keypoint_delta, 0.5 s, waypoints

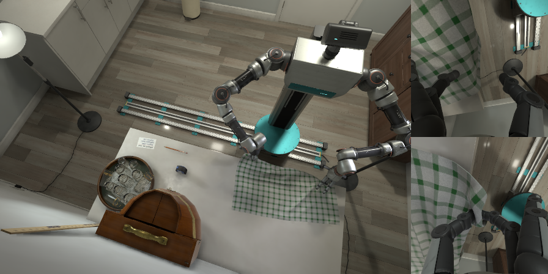R 267 1454 503, -1 100 -4, -3 4 100, 0, tips 0 -13 143, 23 87 142, 0 4 141, -23 87 141. L 734 1457 346, -1 100 0, 59 0 81, 70, tips 0 45 145, 23 -102 129, 0 -43 146, -23 -102 129. Base. Camera 2272, -3 92 40, 100 3 0

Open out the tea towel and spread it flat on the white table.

R500500500t500522488i500503498m500475485r500502499 L500500500498500496503500504t500500500i500501501m500500500r500501501 B500500500
